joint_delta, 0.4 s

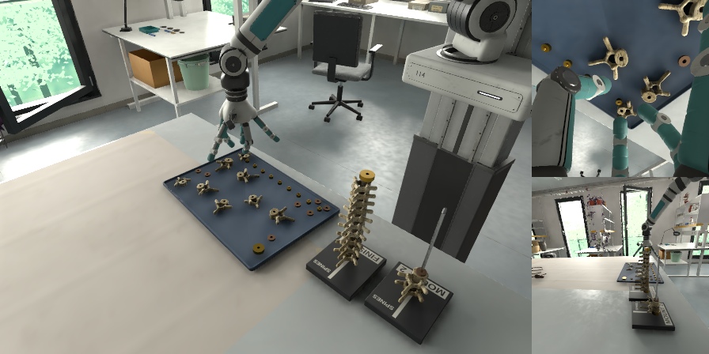R joints 31 53 84 0 43 65, 584 -313 109, -1 0 -100, -10 -100 0, 43, tips 0 -30 146, 107 -35 135, 17 23 145, -17 23 145, -104 -34 137. Torso joints 887. Base. Camera 1010 463 626, -45 -68 -59, -83 56 -2

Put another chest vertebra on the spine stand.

R544585386500523444505t500497501i506498495m502503501r498503501l490497491
